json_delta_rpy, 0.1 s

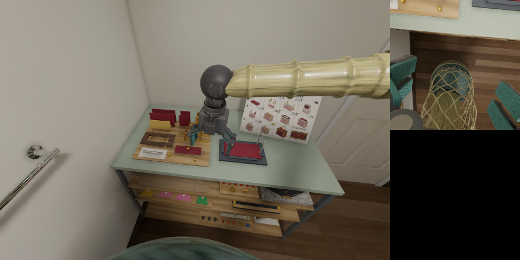R 502 100 335, 0 0 -100, 0 -100 0, 112. Base. Head 19 42. Camera 124 26 744, 71 25 -66, 33 -94 0

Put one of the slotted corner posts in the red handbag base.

{"arm": {"position": {"x": 0.0, "y": 0.4, "z": -0.1}}, "base": {"forward": 16.5, "left": 0.3, "turn_left": 2.5}}
